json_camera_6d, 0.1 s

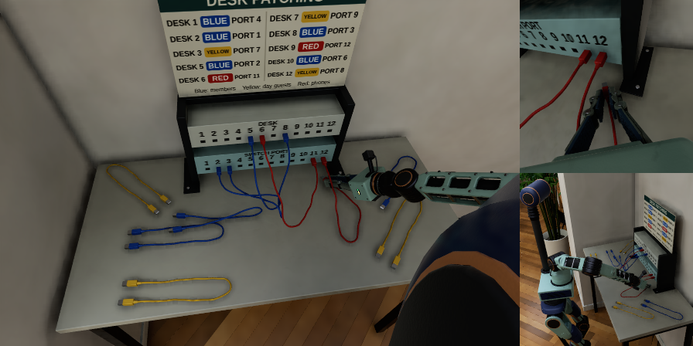R 236 26 1007, -49 -2 87, 76 -50 42, 13. Base. Camera 820, 2 -64 -77
{"arm": {"position": [0.236, 0.026, 1.007], "rotation": [-0.426, -0.868, -0.254, 0.763, -0.496, 0.415], "gripper": 0.013}, "base": [0.000, 0.000, 0.000]}

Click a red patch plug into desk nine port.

{"arm": {"position": [0.260, 0.031, 0.966], "rotation": [-0.399, -0.884, -0.243, 0.791, -0.466, 0.396], "gripper": 0.000}, "base": [0.000, 0.000, 0.000]}
